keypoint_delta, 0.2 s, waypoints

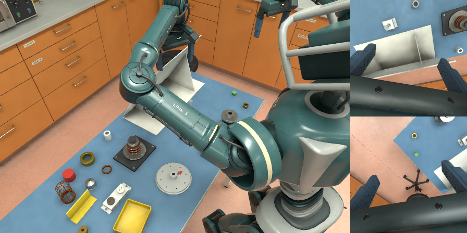R 355 490 922, 0 100 0, -88 0 -47, 110. L 1 541 788, 0 100 0, -88 0 -47, 110. Base. Camera 868, 0 72 69, 100 0 0

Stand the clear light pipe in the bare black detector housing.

R514500503 L512516501510500506488500496 B500500500
